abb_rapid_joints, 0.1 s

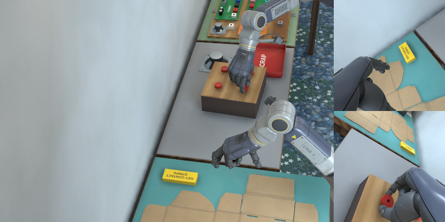R joints 39 84 -89 89 98 -57 -26, 504 -59 99, 0 -1 -100, 32 95 -1, 10, tips 18 29 124, 16 64 125, 7 43 64, -10 41 57, -22 41 52. L joints 61 56 -44 102 47 -98 8, 500 358 164, 0 0 -100, -100 0 0, 96, tips 15 12 123, 23 -106 124, 6 -106 125, -10 -40 66, -21 -39 60. Torso joints 512. Base. Camera 424 1342 1288, 19 -71 -67, -98 -17 -10
T_ROB_R: MoveAbsJ [38.7,83.9,-88.7,88.6,98.3,-57.1,-25.6], vmax, fine, tool0;
T_ROB_R: g_MoveTo 10.2;
T_ROB_R: Set_thumb [17.6,28.6,124.3];
T_ROB_R: Set_index [15.6,64.3,125.1];
T_ROB_R: Set_middle [6.9,43.4,63.9];
T_ROB_R: Set_ring [-9.6,40.8,57.5];
T_ROB_R: Set_little [-21.7,41.2,52.3];
T_ROB_L: MoveAbsJ [60.7,56.2,-43.7,101.7,47.0,-97.9,7.8], vmax, fine, tool0;
T_ROB_L: g_MoveTo 96.0;
T_ROB_L: Set_thumb [15.1,12.3,123.0];
T_ROB_L: Set_index [23.2,-105.5,124.3];
T_ROB_L: Set_middle [5.9,-106.2,125.3];
T_ROB_L: Set_ring [-10.3,-39.9,66.3];
T_ROB_L: Set_little [-21.3,-38.9,60.0];
Set_torso [511.7];
Set_base [0.0,0.0,0.0];

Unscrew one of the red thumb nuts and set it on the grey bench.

T_ROB_R: MoveAbsJ [32.9,78.5,-80.4,76.5,105.9,-73.4,-54.5], vmax, fine, tool0;
T_ROB_R: g_MoveTo 0.0;
T_ROB_R: Set_thumb [15.7,39.7,121.3];
T_ROB_R: Set_index [16.6,54.3,122.1];
T_ROB_R: Set_middle [6.9,44.4,63.2];
T_ROB_R: Set_ring [-9.7,41.0,57.3];
T_ROB_R: Set_little [-21.6,42.1,50.5];
T_ROB_L: MoveAbsJ [60.7,56.1,-43.7,101.7,47.0,-97.9,7.8], vmax, fine, tool0;
T_ROB_L: Set_thumb [15.1,12.0,123.1];
T_ROB_L: Set_index [23.3,-105.6,124.3];
T_ROB_L: Set_middle [6.0,-106.2,125.3];
T_ROB_L: Set_ring [-10.4,-39.9,66.7];
T_ROB_L: Set_little [-21.7,-38.7,60.2];
